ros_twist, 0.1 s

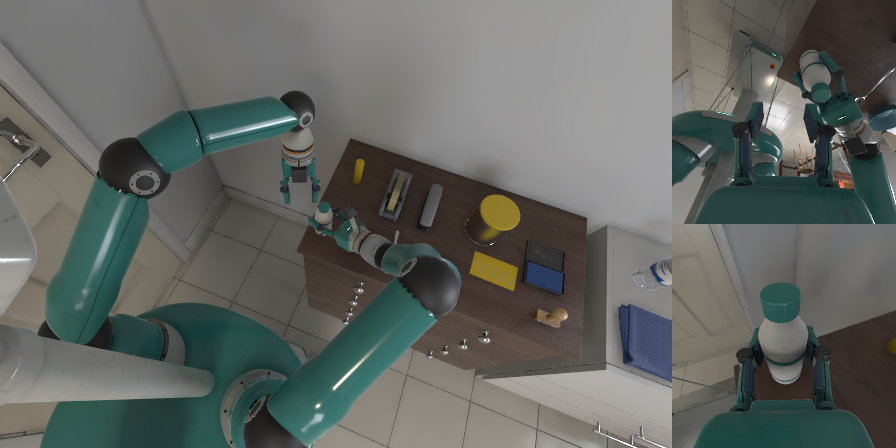R 537 -78 80, 33 90 -29, 94 -34 0, 45. L 510 -36 196, -19 -8 -98, 44 -90 -1, 53. Camera 133 -236 891, 44 12 -89, 36 -93 5

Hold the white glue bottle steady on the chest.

right_twist: {linear: {x: 0.000, y: 0.000, z: 0.000}, angular: {x: 0.00, y: 0.00, z: 0.00}}
right_gripper: {position: 0.036}
left_twist: {linear: {x: 0.051, y: -0.120, z: -0.024}, angular: {x: 0.06, y: -0.50, z: -1.25}}
left_gripper: {position: 0.053}
